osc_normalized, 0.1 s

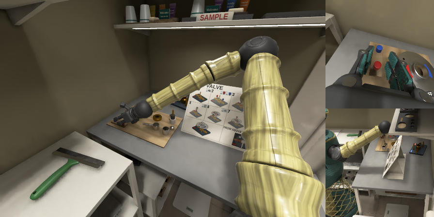R 778 -139 57, 74 38 -56, 46 -89 0, 42. Base. Head -30 31. Camera 128 -46 495, 74 -43 -52, -51 -86 0

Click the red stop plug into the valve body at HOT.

[0.005, 0.001, -0.009, 0.000, 0.000, 0.000, 0.25, 0.000, 0.000, 0.000, 0.000, 0.000]
